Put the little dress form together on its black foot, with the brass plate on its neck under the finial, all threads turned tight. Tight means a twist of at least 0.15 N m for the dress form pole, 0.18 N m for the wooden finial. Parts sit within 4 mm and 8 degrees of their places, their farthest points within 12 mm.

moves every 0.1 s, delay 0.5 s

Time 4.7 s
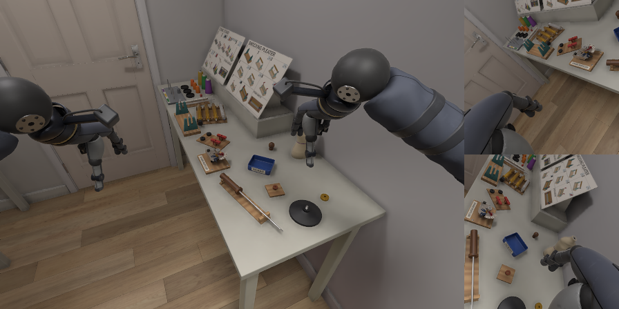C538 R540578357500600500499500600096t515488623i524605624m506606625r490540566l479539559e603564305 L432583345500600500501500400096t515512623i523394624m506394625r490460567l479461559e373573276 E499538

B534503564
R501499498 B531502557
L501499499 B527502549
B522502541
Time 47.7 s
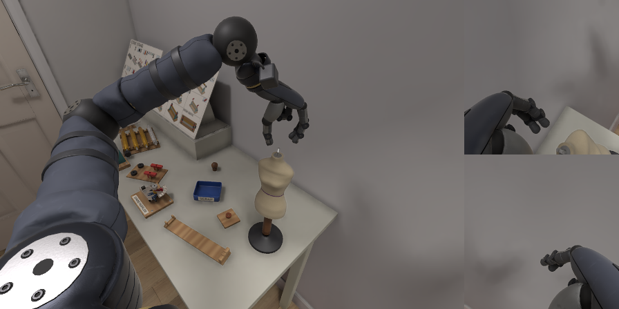C537 R619578289500600500571500571096t515488623i524605624m506606625r490540566l479539559e624565202 L528566358500600500403500475042t515482624i524425625m506424625r490459566l479462558e434555350 E545537

L506547508501519500500e502515500
L503552505500518499500
L502553504500518499500
L502554504500518500500
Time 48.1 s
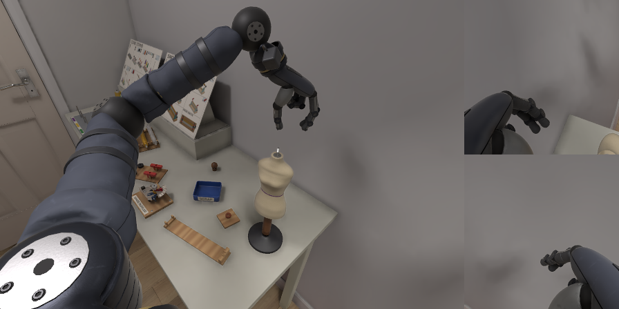C537 R619578289500600500571500571096t515488623i524605624m506606625r490540566l479539559e624565202 L536570370500600499400500498042t515482624i524425625m506424625r490459566l479461559e444557352 E545537

L502554504501519500500
L503554504501519500500
L503554504500518500500e517518499
L502554504500518500500e520517499
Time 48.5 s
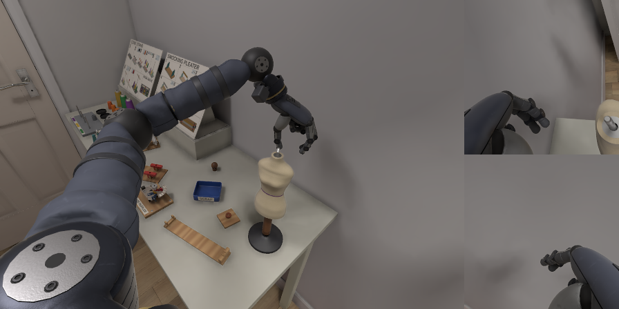C537 R619578289500600500571500571096t515488623i524605624m506606625r490540566l479539559e624565202 L538592373500600500403500526042t515482624i524425625m506424625r490459566l479461559e446565353 E545537

L502550504501517500500
L502545503501516500500
L502535502500513500500
L501523501500508500500
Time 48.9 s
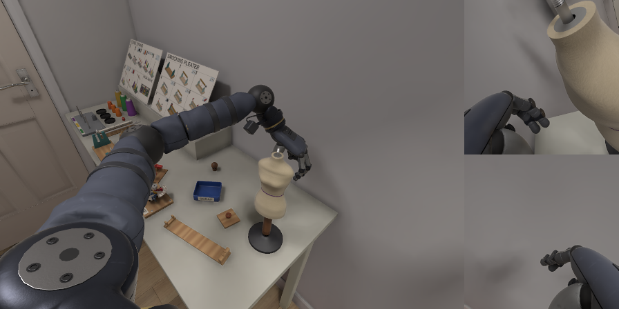C537 R619578289500600500571500571096t515488623i524605624m506606625r490540566l479539559e624565202 L539616375500600499414500551042t515482624i524425625m506424625r490459566l479461559e452574352 E545537

L501512501501504500500
hold
hold
L500499500500500500500
